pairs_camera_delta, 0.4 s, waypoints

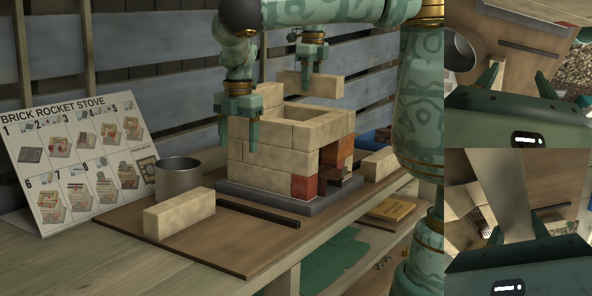R 258 -182 1582, 0 96 27, 62 -21 75, 49. L 38 -9 1284, 1 96 27, 78 16 -60, 76. Base. Camera 528, 0 -96 -27

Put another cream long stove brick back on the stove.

R: position x=-25 y=+5 z=-48 rotation rx=-0.1 ry=-0.1 rz=+0.1 grip=-10 | L: position x=-76 y=+64 z=-11 rotation rx=+0.0 ry=-0.3 rz=+0.1 | base forward=+0 left=+0 turn_left=+0.0
